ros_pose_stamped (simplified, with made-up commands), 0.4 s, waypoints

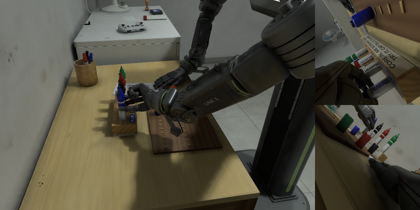R 370 -151 707, 35 21 -91, 79 45 41, 25, tips 46 87 63, 22 121 81, 4 129 86, -15 122 82, -34 103 72. L 569 114 836, 97 -9 -24, 9 100 0, 15, tips 13 -27 104, 20 -55 105, 5 -55 106, -8 -34 53, -18 -33 48. Base. Camera 555 682 1195, -13 -83 -54, -99 16 -1
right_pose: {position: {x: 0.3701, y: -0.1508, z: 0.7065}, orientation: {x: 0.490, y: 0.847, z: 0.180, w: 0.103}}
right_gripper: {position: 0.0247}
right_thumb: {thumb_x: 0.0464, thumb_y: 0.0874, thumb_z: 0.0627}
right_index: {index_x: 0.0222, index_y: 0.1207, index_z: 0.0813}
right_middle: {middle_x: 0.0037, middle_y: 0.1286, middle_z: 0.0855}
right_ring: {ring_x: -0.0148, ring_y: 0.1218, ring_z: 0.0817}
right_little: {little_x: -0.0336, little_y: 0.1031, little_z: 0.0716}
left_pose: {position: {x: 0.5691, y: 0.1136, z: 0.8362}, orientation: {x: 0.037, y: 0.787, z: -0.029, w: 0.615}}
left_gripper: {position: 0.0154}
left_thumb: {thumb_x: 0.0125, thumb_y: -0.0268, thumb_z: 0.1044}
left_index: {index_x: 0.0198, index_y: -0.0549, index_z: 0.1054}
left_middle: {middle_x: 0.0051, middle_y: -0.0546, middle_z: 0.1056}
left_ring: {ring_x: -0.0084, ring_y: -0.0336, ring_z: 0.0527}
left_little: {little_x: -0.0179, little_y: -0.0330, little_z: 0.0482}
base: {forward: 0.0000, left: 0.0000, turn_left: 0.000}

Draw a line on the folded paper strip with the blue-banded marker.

right_pose: {position: {x: 0.3702, y: -0.1510, z: 0.7057}, orientation: {x: 0.490, y: 0.847, z: 0.179, w: 0.101}}
right_gripper: {position: 0.0238}
right_thumb: {thumb_x: 0.0464, thumb_y: 0.0874, thumb_z: 0.0626}
right_index: {index_x: 0.0227, index_y: 0.1198, index_z: 0.0812}
right_middle: {middle_x: 0.0037, middle_y: 0.1272, middle_z: 0.0867}
right_ring: {ring_x: -0.0148, ring_y: 0.1209, ring_z: 0.0824}
right_little: {little_x: -0.0338, little_y: 0.1028, little_z: 0.0718}
left_pose: {position: {x: 0.5592, y: 0.1057, z: 0.8800}, orientation: {x: -0.027, y: 0.830, z: -0.080, w: 0.551}}
left_gripper: {position: 0.0006}
left_thumb: {thumb_x: 0.0145, thumb_y: -0.0438, thumb_z: 0.0984}
left_index: {index_x: 0.0191, index_y: -0.0460, index_z: 0.1031}
left_middle: {middle_x: 0.0050, middle_y: -0.0453, middle_z: 0.1013}
left_ring: {ring_x: -0.0083, ring_y: -0.0337, ring_z: 0.0496}
left_little: {little_x: -0.0175, little_y: -0.0331, little_z: 0.0450}
base: {forward: 0.0006, left: -0.0004, turn_left: 0.000}
